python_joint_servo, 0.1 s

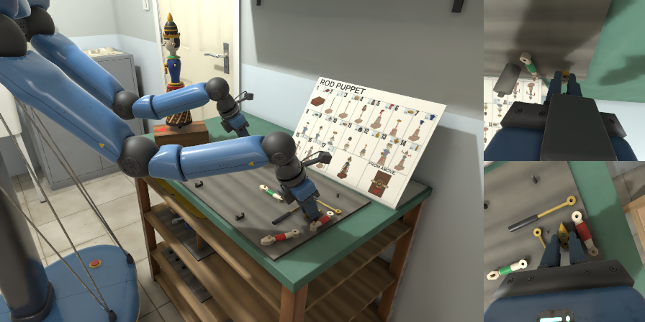R joints 25 41 62 14 -79 149, 712 -455 26, 47 5 -88, 10 -100 0, 21. L joints -29 41 67 -15 -85 -148, 694 -52 58, 47 4 -88, -9 100 0, 16. Torso joints 543. Base. Camera 312 -1044 520, 31 84 -45, 94 -34 0
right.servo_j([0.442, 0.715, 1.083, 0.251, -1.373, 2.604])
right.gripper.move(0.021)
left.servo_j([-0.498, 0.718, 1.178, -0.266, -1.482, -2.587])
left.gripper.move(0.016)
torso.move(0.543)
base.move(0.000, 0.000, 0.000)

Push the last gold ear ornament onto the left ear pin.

right.servo_j([0.442, 0.713, 1.086, 0.251, -1.375, 2.604])
right.gripper.move(0.000)
left.gripper.move(0.000)
